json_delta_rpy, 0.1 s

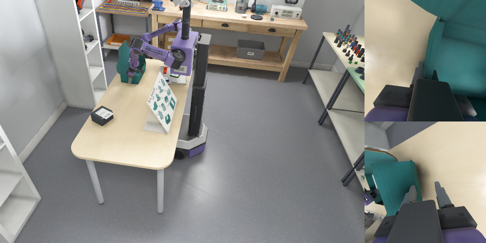R 529 -243 91, 26 42 -87, 4 -90 -43, 49. L 516 79 20, 25 1 -97, 4 -100 0, 13. Base. Camera -256 1954 1315, 11 -74 -66, -98 -19 6

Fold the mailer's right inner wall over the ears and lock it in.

{"right": {"grip": 0.53}, "left": {"grip": 0.04}}
